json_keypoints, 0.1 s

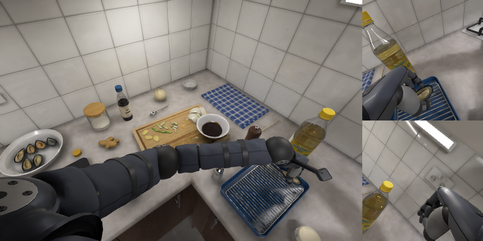R 586 -329 316, 40 -8 -91, 89 -20 40, 0, tips 21 44 80, 17 48 125, 6 44 74, -10 40 66, -22 39 60. L 527 -205 88, -13 -27 -95, -88 48 -2, 17, tips 16 -25 124, 15 -70 126, 7 -44 65, -10 -42 58, -21 -41 52. Base. Head 25 46. Camera 123 33 650, 63 30 -72, 42 -91 0
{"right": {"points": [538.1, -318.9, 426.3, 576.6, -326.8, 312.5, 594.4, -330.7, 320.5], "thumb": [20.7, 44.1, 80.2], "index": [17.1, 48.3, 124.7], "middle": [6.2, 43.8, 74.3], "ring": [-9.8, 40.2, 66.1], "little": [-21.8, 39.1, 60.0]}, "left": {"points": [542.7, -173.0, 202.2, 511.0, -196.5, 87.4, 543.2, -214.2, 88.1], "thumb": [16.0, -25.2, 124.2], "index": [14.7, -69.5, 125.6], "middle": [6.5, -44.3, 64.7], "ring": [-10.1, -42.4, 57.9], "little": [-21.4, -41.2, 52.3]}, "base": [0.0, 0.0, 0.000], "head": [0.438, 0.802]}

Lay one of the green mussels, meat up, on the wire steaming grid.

{"right": {"points": [538.1, -318.6, 426.5, 576.6, -326.4, 312.7, 594.5, -330.3, 320.7], "thumb": [20.6, 44.2, 80.2], "index": [16.9, 47.6, 124.8], "middle": [6.0, 43.6, 74.8], "ring": [-9.5, 40.1, 66.3], "little": [-22.0, 38.7, 60.1]}, "left": {"points": [544.6, -180.2, 180.9, 520.9, -209.7, 66.5, 540.1, -220.4, 67.4], "thumb": [16.9, -32.6, 123.3], "index": [15.9, -62.2, 124.3], "middle": [6.5, -44.4, 64.6], "ring": [-10.2, -42.0, 58.3], "little": [-21.0, -41.3, 52.2]}, "base": [-0.1, 0.0, 0.000], "head": [0.436, 0.802]}
